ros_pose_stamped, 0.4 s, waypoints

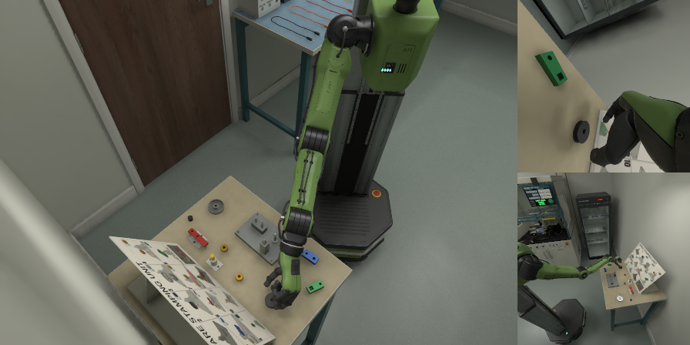R 754 -333 54, 29 -59 -76, 89 46 -1, 35, tips 15 12 124, 15 81 125, 6 43 74, -10 40 66. Camera 1114 -319 1075, -61 -7 -79, -9 100 -2
pose: {position: {x: 0.7536, y: -0.3332, z: 0.0545}, orientation: {x: 0.487, y: 0.800, z: -0.185, w: 0.296}}
gripper: {position: 0.0345}
thumb: {thumb_x: 0.0151, thumb_y: 0.0125, thumb_z: 0.1242}
index: {index_x: 0.0153, index_y: 0.0805, index_z: 0.1252}
middle: {middle_x: 0.0061, middle_y: 0.0435, middle_z: 0.0745}
ring: {ring_x: -0.0101, ring_y: 0.0404, ring_z: 0.0665}

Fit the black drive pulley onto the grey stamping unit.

pose: {position: {x: 0.7525, y: -0.3353, z: 0.0490}, orientation: {x: 0.483, y: 0.798, z: -0.185, w: 0.308}}
gripper: {position: 0.0342}
index: {index_x: 0.0152, index_y: 0.0803, index_z: 0.1252}
middle: {middle_x: 0.0061, middle_y: 0.0435, middle_z: 0.0746}
ring: {ring_x: -0.0101, ring_y: 0.0404, ring_z: 0.0666}
